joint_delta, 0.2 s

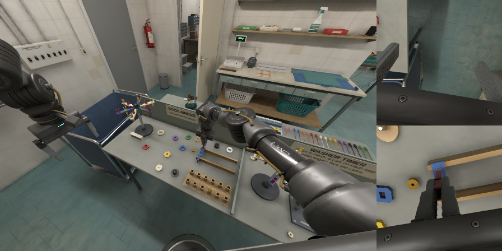R joints 78 0 -116 30 -66 16 -23, 655 -169 956, 0 0 -100, -52 -86 0, 8. L joints 135 47 -126 119 -75 25 -151, 449 353 1270, 0 0 -100, -81 59 0, 110. Torso joints 925. Base. Camera 133 -9 1625, 72 -7 -69, -10 -99 0

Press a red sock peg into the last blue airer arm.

R493490487479506513493492 B500500500
